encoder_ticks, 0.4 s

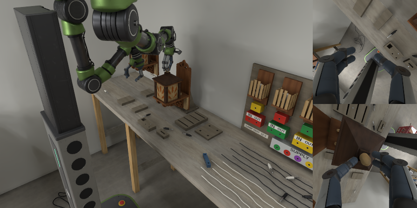R joints -38 59 34 -5 -69 -169, 629 202 1146, -25 -13 -96, -85 -44 28, 33, tips 0 -26 145, 12 24 146, -12 25 147. L joints 8 -2 126 15 -112 125, 409 290 1115, -18 33 -93, 56 -74 -37, 44, tips 0 31 145, 12 -30 146, -12 -30 146. Torso joints 824. Base. Camera -275 -934 1711, 50 71 -50, 81 -59 -3
1617,2718,2432,1995,1261,126,33,0,-26,145,12,24,146,-12,25,147,2139,2024,3483,2224,777,3469,44,0,31,145,12,-30,146,-12,-30,146,824,0,0,2048

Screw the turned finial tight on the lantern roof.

1617,2718,2432,1995,1261,126,19,0,-18,145,12,17,147,-12,16,147,2139,2024,3483,2224,777,3469,43,0,30,145,12,-30,146,-12,-30,146,824,0,0,2048
